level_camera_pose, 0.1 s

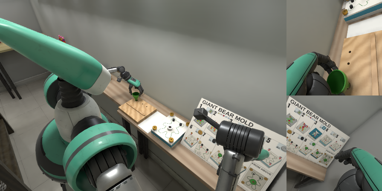R 249 441 259, 0 100 0, 83 0 55, 96, tips 15 -12 123, 21 106 124, 4 106 125, -13 107 122, -28 104 102. L -79 722 985, 0 100 0, -98 0 20, 49, tips 15 -13 124, 24 -77 125, 6 -77 125, -10 -40 61, -21 -40 55. Base. Camera 810, -2 60 80, 100 3 0
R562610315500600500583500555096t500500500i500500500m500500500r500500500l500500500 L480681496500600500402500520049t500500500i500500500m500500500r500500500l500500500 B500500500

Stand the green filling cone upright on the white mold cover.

L483673492500600500402500520034t500493499i500504500m500504499r500500498l500500499
